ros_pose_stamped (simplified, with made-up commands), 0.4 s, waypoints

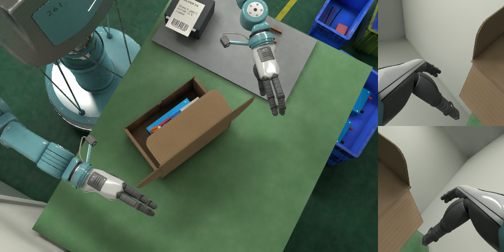R 596 -250 248, 75 16 -64, 63 13 77, 96, tips 16 -12 123, 21 104 125, 4 107 125. L 673 153 249, 64 -43 -64, -54 36 -76, 96, tips 15 12 123, 21 -106 124, 4 -106 126. Base. Camera 729 -216 1408, -14 16 -98, 75 66 0
right_pose: {position: {x: 0.5956, y: -0.2502, z: 0.2481}, orientation: {x: 0.571, y: 0.704, z: 0.331, w: 0.264}}
right_gripper: {position: 0.0960}
right_thumb: {thumb_x: 0.0155, thumb_y: -0.0123, thumb_z: 0.1230}
right_index: {index_x: 0.0214, index_y: 0.1044, index_z: 0.1247}
right_middle: {middle_x: 0.0043, middle_y: 0.1065, middle_z: 0.1255}
left_pose: {position: {x: 0.6731, y: 0.1528, z: 0.2490}, orientation: {x: -0.428, y: 0.799, z: -0.372, w: 0.198}}
left_gripper: {position: 0.0960}
left_thumb: {thumb_x: 0.0149, thumb_y: 0.0122, thumb_z: 0.1230}
left_index: {index_x: 0.0214, index_y: -0.1062, index_z: 0.1241}
left_middle: {middle_x: 0.0041, middle_y: -0.1062, middle_z: 0.1255}
base: {forward: 0.0000, left: 0.0000, turn_left: 0.000}

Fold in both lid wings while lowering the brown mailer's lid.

right_pose: {position: {x: 0.5981, y: -0.2360, z: 0.2482}, orientation: {x: 0.568, y: 0.706, z: 0.328, w: 0.265}}
right_thumb: {thumb_x: 0.0155, thumb_y: -0.0123, thumb_z: 0.1231}
right_index: {index_x: 0.0216, index_y: 0.1054, index_z: 0.1244}
right_middle: {middle_x: 0.0041, middle_y: 0.1056, middle_z: 0.1255}
left_pose: {position: {x: 0.6713, y: 0.1375, z: 0.2489}, orientation: {x: -0.428, y: 0.799, z: -0.372, w: 0.198}}
left_thumb: {thumb_x: 0.0150, thumb_y: 0.0125, thumb_z: 0.1231}
left_index: {index_x: 0.0207, index_y: -0.1061, index_z: 0.1236}
left_middle: {middle_x: 0.0041, middle_y: -0.1063, middle_z: 0.1255}
